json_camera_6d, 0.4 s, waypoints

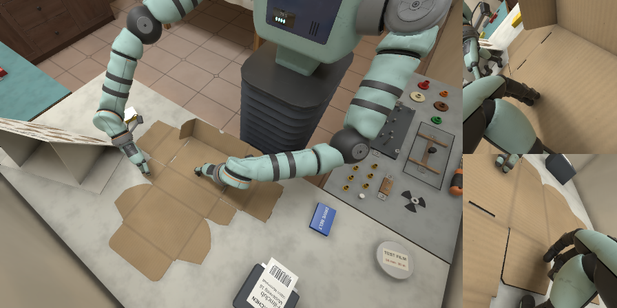R -300 49 762, 8 57 82, 53 67 -51, 31, tips 13 9 91, 13 69 92, 6 36 63. L -62 83 726, 0 49 87, 88 41 -23, 81, tips 13 7 103, 18 -89 104, 3 -90 105. Base. Camera 684, -2 -49 -87
{"right": {"position": [-0.300, 0.049, 0.762], "rotation": [0.842, -0.477, 0.253, 0.535, 0.671, -0.514], "gripper": 0.031, "thumb": [0.013, 0.009, 0.091], "index": [0.013, 0.069, 0.092], "middle": [0.006, 0.036, 0.063]}, "left": {"position": [-0.062, 0.083, 0.726], "rotation": [0.468, -0.771, 0.432, 0.884, 0.410, -0.226], "gripper": 0.081, "thumb": [0.013, 0.007, 0.103], "index": [0.018, -0.089, 0.104], "middle": [0.003, -0.090, 0.105]}, "base": [0.000, 0.000, 0.000]}

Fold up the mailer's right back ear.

{"right": {"position": [-0.294, 0.055, 0.763], "rotation": [0.835, -0.485, 0.261, 0.545, 0.666, -0.509], "gripper": 0.031, "thumb": [0.013, 0.009, 0.091], "index": [0.013, 0.069, 0.092], "middle": [0.005, 0.036, 0.063]}, "left": {"position": [-0.062, 0.087, 0.731], "rotation": [0.464, -0.775, 0.430, 0.886, 0.396, -0.243], "gripper": 0.081, "thumb": [0.014, 0.006, 0.104], "index": [0.018, -0.089, 0.104], "middle": [0.001, -0.090, 0.106]}, "base": [0.000, 0.000, 0.000]}
